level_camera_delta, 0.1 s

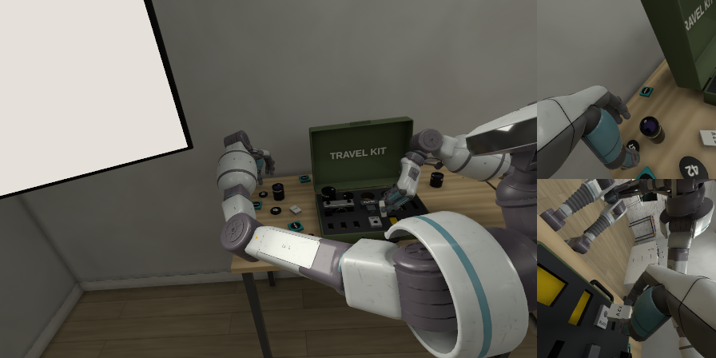R 329 662 855, -60 78 18, -28 0 -96, 15, tips 21 33 153, 23 82 155, 9 55 79. L -108 666 1166, 3 100 2, -46 3 -89, 67, tips 22 -14 153, 34 -101 155, 9 -102 155. Base. Camera 1601, -7 51 86, 99 14 0

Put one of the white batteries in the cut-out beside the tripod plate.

R449507506504483516485t502518496i503483495m500500500 L478538530501493501499t500500500i500500500m500501500 B500500500
